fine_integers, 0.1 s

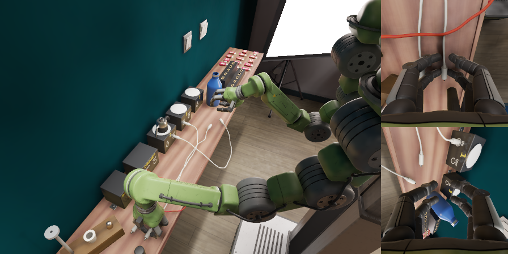R 503 -193 149, 67 -20 -71, 74 22 64, 25, tips 18 -21 147, 18 20 147, -18 21 147, -18 -21 147. L 516 384 14, 0 0 -100, -100 2 0, 13, tips 19 15 146, 18 -14 146, -18 -14 146, -18 13 146. Base. Camera 276 621 766, 30 -67 -68, -91 -42 2
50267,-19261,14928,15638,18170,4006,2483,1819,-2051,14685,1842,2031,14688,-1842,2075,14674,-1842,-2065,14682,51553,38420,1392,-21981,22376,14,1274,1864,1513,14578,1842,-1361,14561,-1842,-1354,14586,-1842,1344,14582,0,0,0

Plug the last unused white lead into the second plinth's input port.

50436,-19209,14852,15642,18182,3989,2496,1819,-2060,14684,1842,2016,14707,-1842,2044,14665,-1842,-2035,14691,51578,38360,763,-22015,22385,25,0,1864,-887,13177,1842,1939,12461,-1842,2046,12386,-1842,-2056,12382,-2,-2,-1
